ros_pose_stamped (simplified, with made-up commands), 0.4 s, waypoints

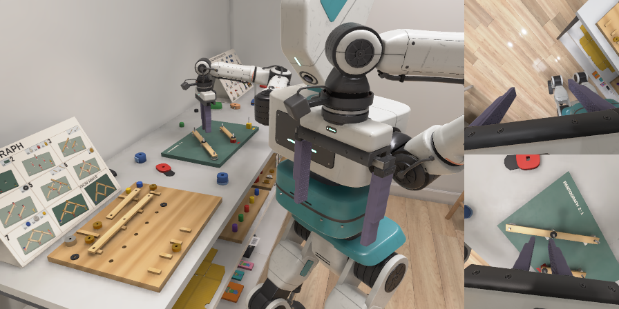R 41 -654 898, 0 0 -100, -22 -98 0, 32. L 350 268 1106, 0 0 -100, 0 -100 0, 128. Base. Camera 751 572 1442, -51 -75 -43, -82 57 -2
right_pose: {position: {x: 0.0409, y: -0.6537, z: 0.8983}, orientation: {x: 0.994, y: -0.111, z: -0.001, w: 0.000}}
right_gripper: {position: 0.0325}
left_pose: {position: {x: 0.3504, y: 0.2684, z: 1.1064}, orientation: {x: 1.000, y: 0.000, z: 0.000, w: 0.001}}
left_gripper: {position: 0.1280}
base: {forward: 0.0000, left: 0.0000, turn_left: 0.000}

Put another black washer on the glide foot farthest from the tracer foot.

right_pose: {position: {x: 0.0400, y: -0.6537, z: 0.8984}, orientation: {x: 0.994, y: -0.111, z: -0.001, w: 0.000}}
left_pose: {position: {x: 0.3492, y: 0.2684, z: 1.1069}, orientation: {x: 1.000, y: -0.001, z: 0.001, w: 0.001}}
base: {forward: 0.0479, left: 0.0000, turn_left: 0.002}
